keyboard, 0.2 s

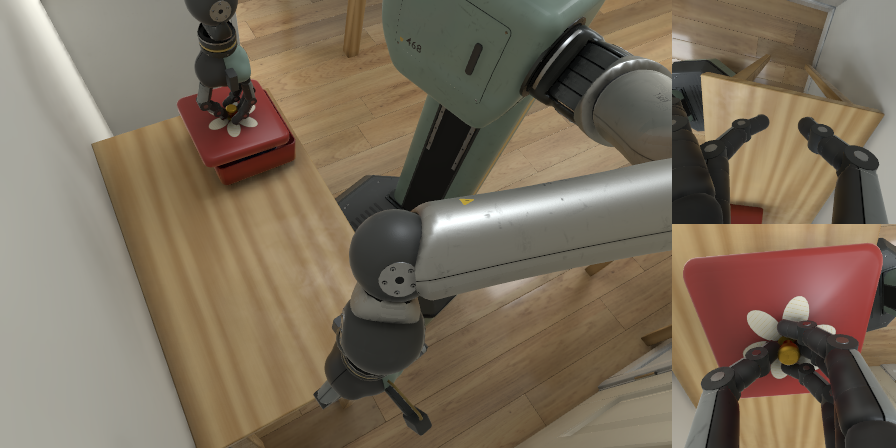R -155 668 607, -2 100 -1, 88 2 47, 11, tips 0 -12 144, 23 3 145, 0 16 147, -23 3 144. L 69 632 115, 0 100 0, -81 0 -59, 28, tips 0 23 145, 23 -99 133, 0 -23 147, -23 -99 133. Base. Camera 784, 6 87 48, 100 -7 0

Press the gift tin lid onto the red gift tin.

R> d12 f1 w6 x10 L> x1
